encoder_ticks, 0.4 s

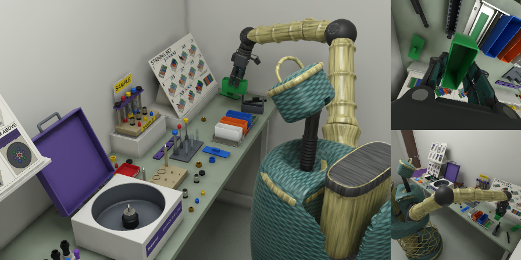R joints 149 36 10 82 -28 -60 -28, 827 -484 972, 18 16 -97, -45 89 6, 42. Torso joints 431. Base. Camera -598 977 1922, 66 -55 -52, -65 -76 -2
3742,2459,2158,2978,1729,1360,1733,42,431,0,0,2048

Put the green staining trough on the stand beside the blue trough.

3829,2478,2099,3115,1732,1384,1791,37,431,0,0,2048
